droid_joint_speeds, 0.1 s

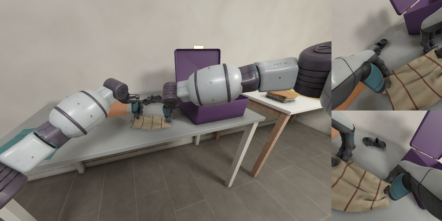R joints -31 138 60 102 60 -68 97, 870 -208 818, 7 4 -100, 89 -44 5, 0, tips 22 55 150, 30 72 154, 6 68 152. L joints 110 20 -60 78 54 -69 24, 956 -41 832, 5 -8 -100, -89 44 -8, 14, tips 22 -42 152, 30 -75 154, 6 -80 154. Torso joints 236. Base. Head -16 28. Camera 278 -25 1210, 85 -24 -47, -28 -96 0

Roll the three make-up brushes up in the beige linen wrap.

[0.00, 0.00, 0.00, 0.00, 0.00, 0.00, 0.00, 1.00, 0.000, 0.000, 0.000, 0.000, 0.000, 0.000, 0.000, 0.000, 0.000, 0.02, 0.00, 0.01, 0.00, 0.01, -0.02, 0.00, 0.69, 0.001, 0.064, 0.004, 0.000, -0.057, 0.005, 0.000, -0.038, 0.000, 0.000, 0.000, 0.000, 0.00, 0.00, 0.00]
